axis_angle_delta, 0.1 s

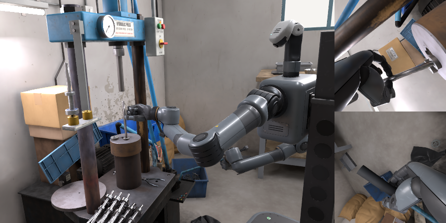R 432 -154 513, 79 -61 0, -12 -16 -98, 17, tips 17 30 124, 25 63 125, 6 64 125, -14 64 121. L 622 427 860, 52 85 -4, -85 51 -10, 0, tips 17 -39 107, 25 -62 108, 6 -45 63, -14 -42 56. Base. Camera -315 1150 1168, 66 -71 -24, -74 -67 -4

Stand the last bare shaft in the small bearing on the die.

right position: 0.0 0.0 0.0; gripper: 1.7; thumb: 0.0 0.0 0.0; index: 0.0 0.0 0.0; middle: 0.0 0.0 0.0; ring: 0.0 0.0 0.0
left position: -0.1 0.0 0.0; rotation: -0.45 -0.90 0.00 4.0; gripper: 0.0; thumb: 0.2 -0.6 -0.2; index: -0.1 0.7 -0.4; middle: 0.0 0.0 0.1; ring: 0.0 -0.1 0.0
base: 0.0 0.0 0.0
